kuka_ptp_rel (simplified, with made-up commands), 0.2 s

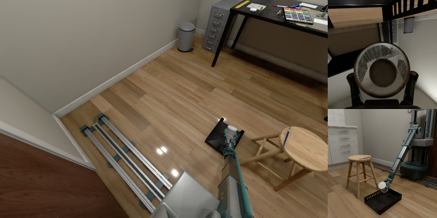R joints 0 41 186 186 149 -56 -155, 804 94 167, 91 42 6, -43 90 10, 78. Torso joints 289. Base. Camera 9 217 1268, 43 38 -82, 66 -75 0

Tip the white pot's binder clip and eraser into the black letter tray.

PTP_REL {A1 0.00, A2 -0.12, A3 0.3, A4 0.3, A5 0.59, A6 -1.99, A7 -1.86}
GRIP(69.8)
